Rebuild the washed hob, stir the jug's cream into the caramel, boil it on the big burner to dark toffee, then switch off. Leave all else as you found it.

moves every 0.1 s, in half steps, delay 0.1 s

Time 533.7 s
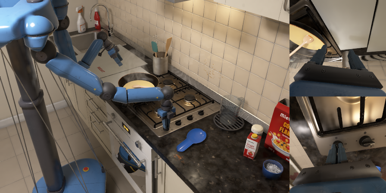C533 R527756572500600500585500553009e448687563 L455721713550587502496500600070e378717667

hold
hold
hold
hold
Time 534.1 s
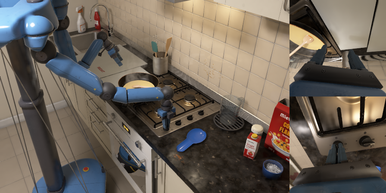C533 R527756572500600500585500553009e448687563 L455721713550587502496500600070e378717667

hold
hold
hold
hold
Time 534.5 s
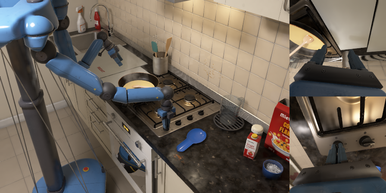C533 R527756572500600500585500553009e448687563 L455721713550587502496500600070e378717667

hold
hold
hold
hold
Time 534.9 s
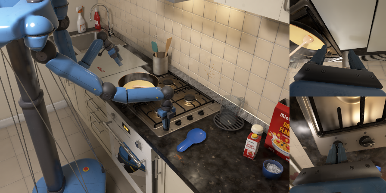C533 R527756572500600500585500553009e448687563 L455721713550587502496500600070e378717667

hold
hold
hold
hold
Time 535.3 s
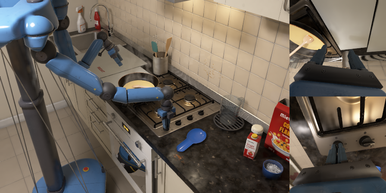C533 R527756572500600500585500553009e448687563 L455721713550587502496500600070e378717667

hold
hold
hold
hold
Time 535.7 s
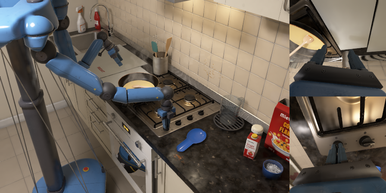C533 R527756572500600500585500553009e448687563 L455721713550587502496500600070e378717667

hold
hold
hold
hold
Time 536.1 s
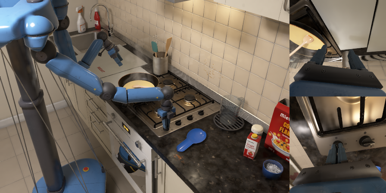C533 R527756572500600500585500553009e448687563 L455721713550587502496500600070e378717667

hold
hold
hold
hold
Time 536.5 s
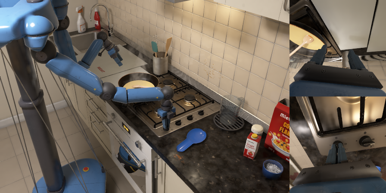C533 R527756572500600500585500553009e448687563 L455721713550587502496500600070e378717667

hold
hold
hold
hold
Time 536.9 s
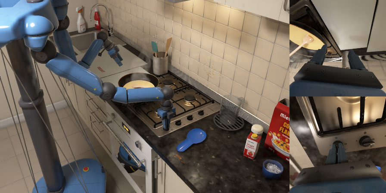C533 R527756572500600500585500553009e448687563 L455721713550587502496500600070e378717667

hold
hold
hold
hold
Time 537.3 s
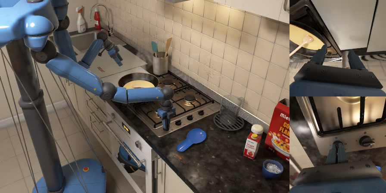C533 R527756572500600500585500553009e448687563 L455721713550587502496500600070e378717667

hold
hold
hold
hold
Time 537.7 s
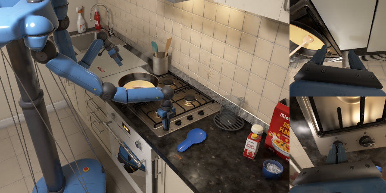C533 R527756572500600500585500553009e448687563 L455721713550587502496500600070e378717667

hold
hold
hold
hold
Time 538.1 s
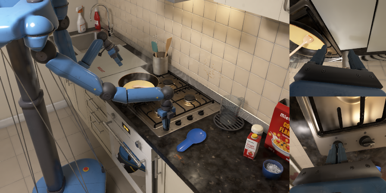C533 R527756572500600500585500553009e448687563 L455721713550587502496500600070e378717667

hold
hold
hold
hold
